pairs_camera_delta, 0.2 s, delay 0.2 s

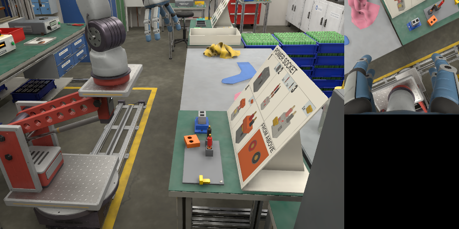R -29 -294 975, 23 89 39, -49 45 -75, 126, tips 18 -74 147, 18 74 147, -18 74 147, -18 -74 147. Camera 517, -2 -87 -49

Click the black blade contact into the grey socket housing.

position x=+40 y=+6 z=-11 rotation rx=-1.2 ry=+7.2 rz=+1.9 grip=-17 thumb thumb_x=+0 thumb_y=+12 thumb_z=+0 index index_x=+0 index_y=-12 index_z=+0 middle middle_x=+0 middle_y=-12 middle_z=+0 ring ring_x=+0 ring_y=+12 ring_z=+0
